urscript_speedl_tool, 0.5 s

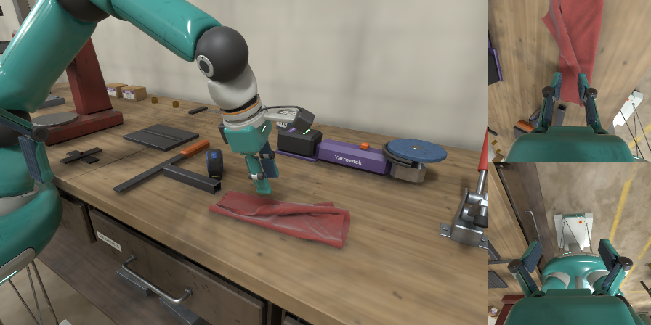R -234 142 215, 0 100 0, -56 0 -83, 96. L 40 257 472, 30 93 20, -40 31 -86, 29. Camera 346, 0 43 90, 100 1 0

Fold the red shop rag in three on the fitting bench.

speedl(in_tool([0.000, 0.000, 0.000, 0.00, 0.00, 0.00]), a=5) # right
rq_move(0) # right
speedl(in_tool([0.143, -0.126, 0.067, -0.48, 0.23, -0.22]), a=5) # left
rq_move(170) # left
